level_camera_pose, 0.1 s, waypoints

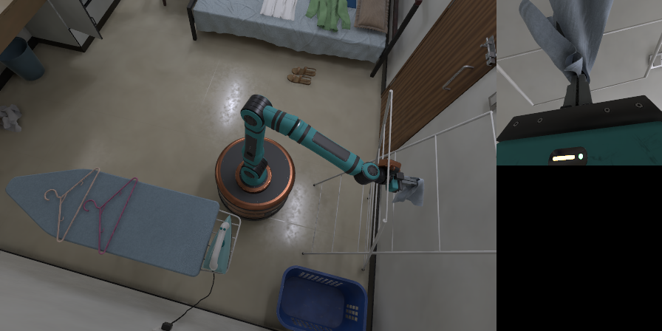R 748 1085 401, 98 18 -11, 11 0 99, 2. Camera 2223, 2 92 40, 100 -2 0
R687771350598518489511500599002

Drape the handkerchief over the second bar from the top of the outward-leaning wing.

R697765348598517489511500599000
